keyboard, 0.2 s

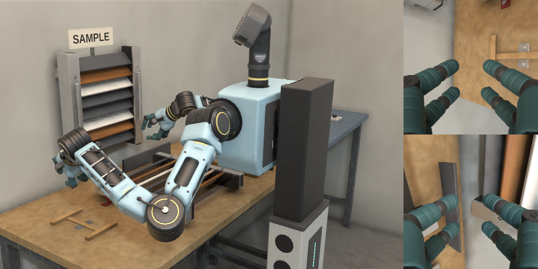R -196 504 1686, -65 61 44, -50 -79 35, 26, tips 19 -21 131, 19 21 131, -19 21 131, -19 -21 131. L -382 504 1241, -30 65 69, 59 70 -40, 26, tips 19 21 131, 19 -21 131, -19 -21 131, -19 21 131. Base. Camera 694, 0 29 96, 100 -1 0

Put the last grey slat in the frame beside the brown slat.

R> d12 w4 k1 l2 thumb 0 -1 0
